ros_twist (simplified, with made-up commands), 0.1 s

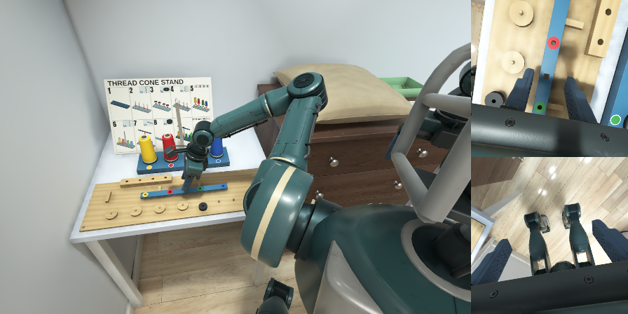R 352 -21 1063, 0 0 -100, 0 -100 0, 110. L 174 561 826, -23 27 -93, 77 64 0, 42. Base. Camera -216 168 1417, 66 35 -66, 50 -87 4

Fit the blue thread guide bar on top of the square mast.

right_twist: {linear: {x: 0.000, y: 0.000, z: 0.000}, angular: {x: 0.00, y: 0.00, z: 0.00}}
right_gripper: {position: 0.110}
left_twist: {linear: {x: -0.005, y: -0.001, z: -0.025}, angular: {x: 0.00, y: -0.04, z: 0.00}}
left_gripper: {position: 0.042}
cmd_vel: {linear: {x: 0.000, y: 0.000}, angular: {z: 0.00}}
